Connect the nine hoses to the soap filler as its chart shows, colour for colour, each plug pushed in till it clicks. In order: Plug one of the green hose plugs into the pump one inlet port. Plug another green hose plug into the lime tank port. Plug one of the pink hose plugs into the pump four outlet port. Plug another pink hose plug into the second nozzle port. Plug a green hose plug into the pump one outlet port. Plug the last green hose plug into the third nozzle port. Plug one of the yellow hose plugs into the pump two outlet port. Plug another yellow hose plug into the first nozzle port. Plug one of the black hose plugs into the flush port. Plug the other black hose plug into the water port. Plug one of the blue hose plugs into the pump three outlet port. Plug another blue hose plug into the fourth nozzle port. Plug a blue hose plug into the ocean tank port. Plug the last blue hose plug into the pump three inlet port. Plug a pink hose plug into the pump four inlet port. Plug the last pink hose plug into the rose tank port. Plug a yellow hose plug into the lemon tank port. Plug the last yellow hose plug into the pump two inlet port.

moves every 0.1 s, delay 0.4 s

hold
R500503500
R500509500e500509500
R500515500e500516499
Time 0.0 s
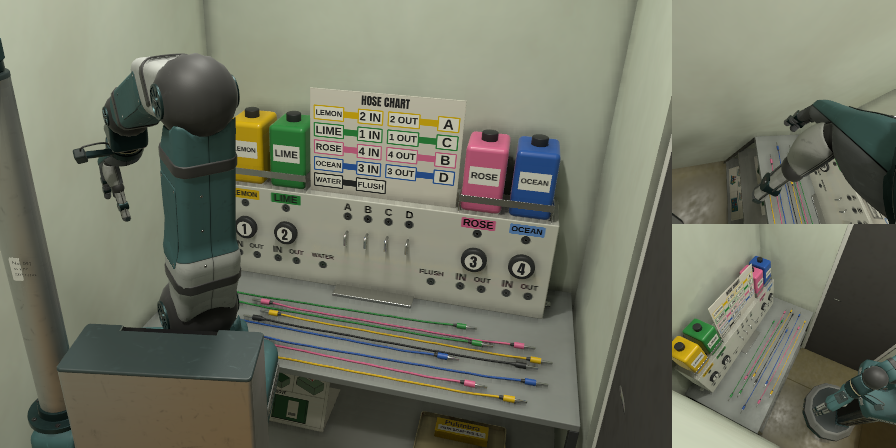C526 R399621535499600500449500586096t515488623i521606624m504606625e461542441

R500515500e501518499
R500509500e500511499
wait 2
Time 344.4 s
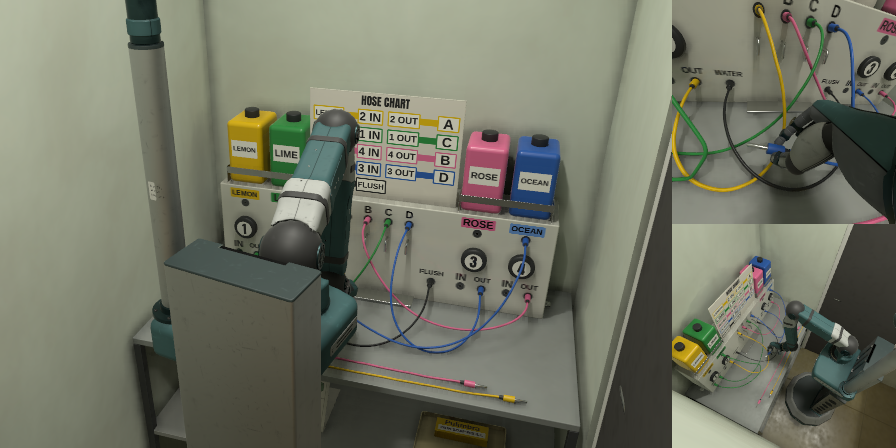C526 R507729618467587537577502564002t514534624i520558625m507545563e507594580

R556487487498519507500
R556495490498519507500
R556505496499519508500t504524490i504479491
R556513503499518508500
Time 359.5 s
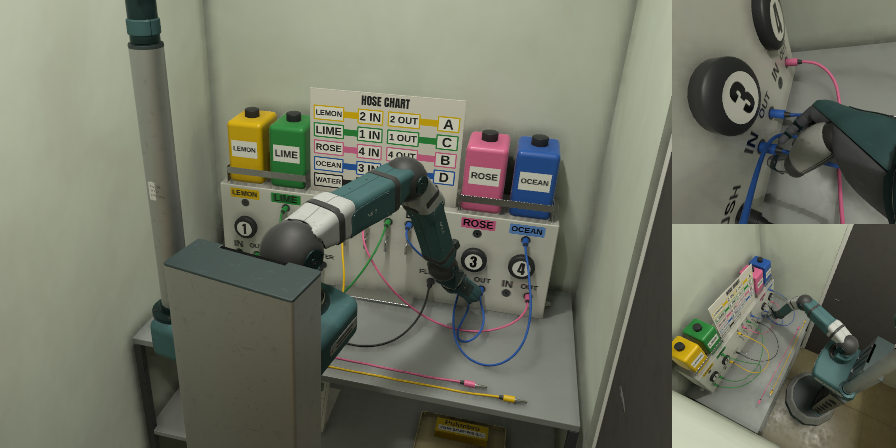C526 R593738644490559580584548475013t515527624i515567625m506544574e540622571

R501492488499500499500
R501490485499500499500i500501500
R501490485499500499500
R501493490i500500501
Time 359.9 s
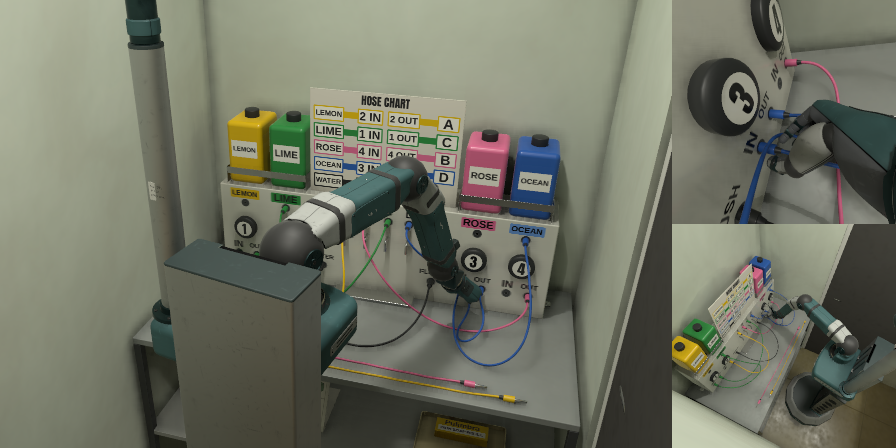C526 R593738643491559580584548475015t515526624i515569625m506544574e540621570

hold
hold
Ri500499500
R500499498499499500500t500505500i500492499
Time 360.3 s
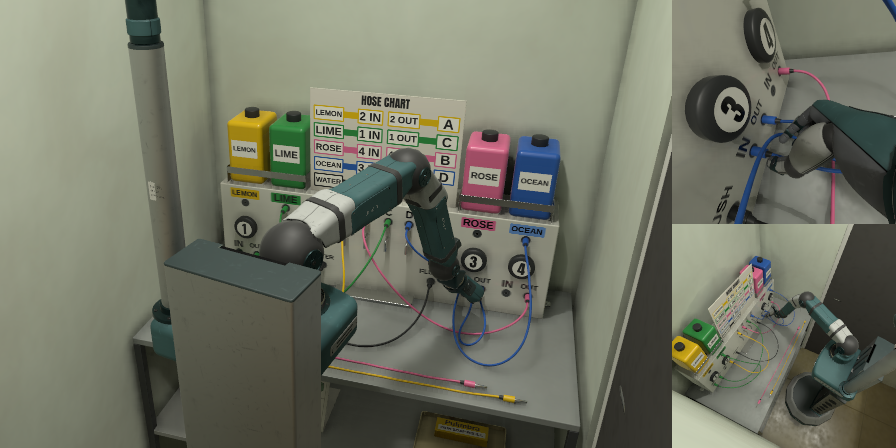C526 R593734637492560580585546474015t515526624i515569625m506544574e541615568

R500494489498498498500i501492499
R500487479496496496500i501493500
R499483471493493494500t500504500i501495500
R498483468491489492500t500504500i500495500
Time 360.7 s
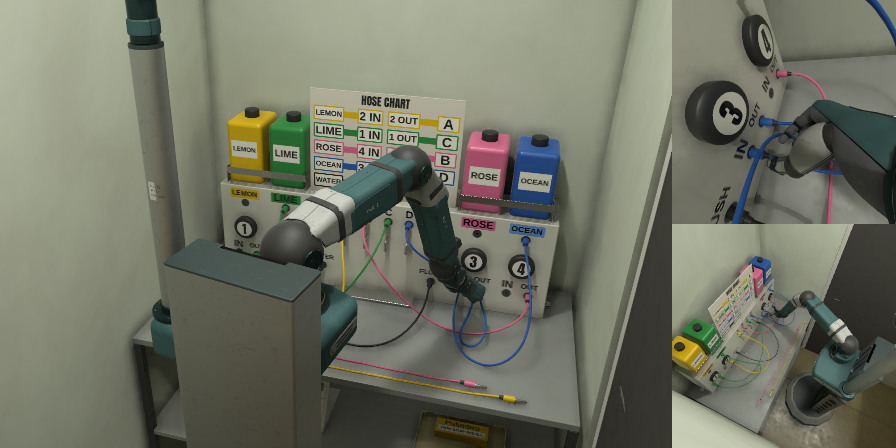C526 R593734637492561579585545474013t515527624i515566626m506544574e541615568

R496486471489486490500t500504500
R495489474488484489500t500504500i500498500
R493493476487482488500t500502499i500497499
R493495477486481487500t501509497i502490497m500500498
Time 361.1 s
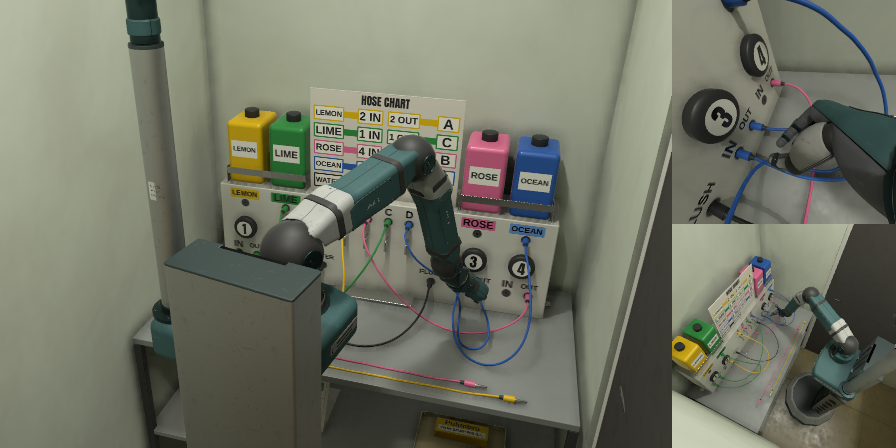C526 R593728626490568573591536479003t515533624i516558626m506544574e542606564

R492497478485479487500t500503499i500497499m499500500
R491499479485479487500t500508498i501493498m500500498
R491501476485479486500t500507498i501494497m500500497
R491501472485479486500t501505498i501495498
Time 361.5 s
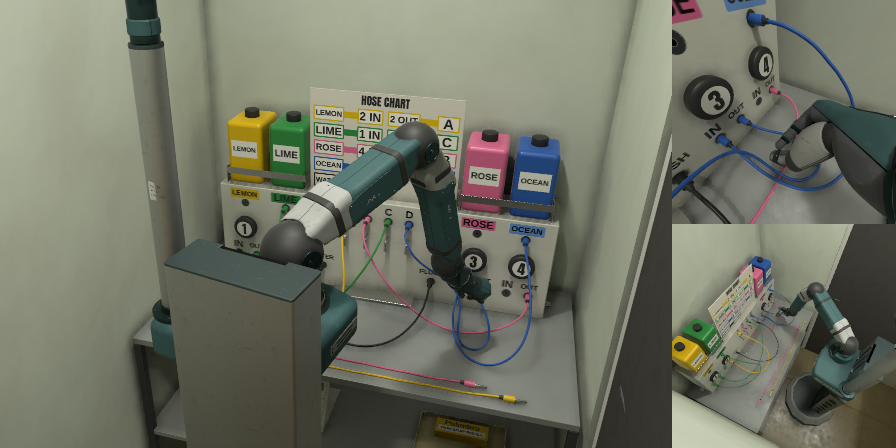C526 R591725615487582556599517498000t516538623i517553625m506544574e543598559

R491502467485480486500t500498501i499505501m500500502
R490504463485481485500
R491505463484481484500m500500502
R493507465484481484500t500499501m500500501
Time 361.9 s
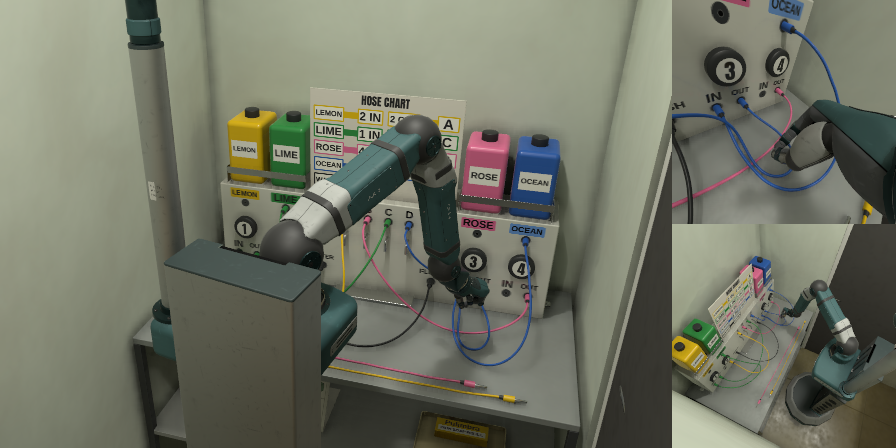C526 R588725604492594534597499526000t515540623i517551624m506544571e543594556

R494509469484481484500m500500501
R495512472484481485500
R496514476484482485500
R496517477484482485500
